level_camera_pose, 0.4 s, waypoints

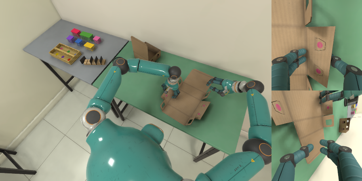R 369 808 505, -50 68 54, -46 -74 50, 15, tips 0 -17 145, 12 16 147, -12 16 147. L 124 891 521, -4 100 4, -77 -6 63, 54, tips 0 36 146, 12 -35 147, -12 -35 147. Base. Camera 1811, -11 84 53, 99 13 0
R592702376450568554454426550015t500500500i500500500m500500500 L531723380496600504423494563054t500500500i500500500m500500500 B500500500

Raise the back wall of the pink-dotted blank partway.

R596709381446558561462419544015 L531725380494600504423493563061i500492501m500498501
